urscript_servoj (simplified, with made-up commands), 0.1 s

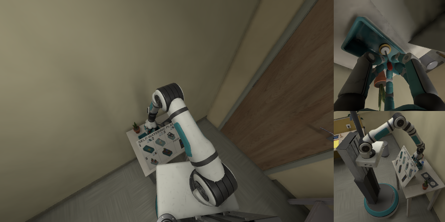R joints -24 58 92 24 36 -105, 529 277 107, -16 19 -97, -31 92 23, 26, tips 0 -21 147, 20 -6 147, 13 17 147, -12 17 147, -20 -7 146. Torso joints 862. Base. Camera 19 181 1003, 63 -7 -77, -11 -99 0
servoj([-0.4212, 1.0109, 1.6084, 0.4168, 0.6289, -1.8312])
rq_move(213)
set_thumb([0.000, -0.021, 0.147])
set_index([0.020, -0.006, 0.147])
set_middle([0.013, 0.017, 0.147])
set_ring([-0.012, 0.017, 0.147])
set_little([-0.020, -0.007, 0.146])
set_torso([0.862])
set_base([0.000, 0.000, 0.0000])

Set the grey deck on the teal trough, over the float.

servoj([-0.4187, 0.9546, 1.6513, 0.4188, 0.6169, -1.8471])
rq_move(202)
set_thumb([0.000, -0.025, 0.147])
set_index([0.024, -0.008, 0.146])
set_middle([0.015, 0.020, 0.147])
set_ring([-0.015, 0.020, 0.146])
set_little([-0.024, -0.008, 0.146])
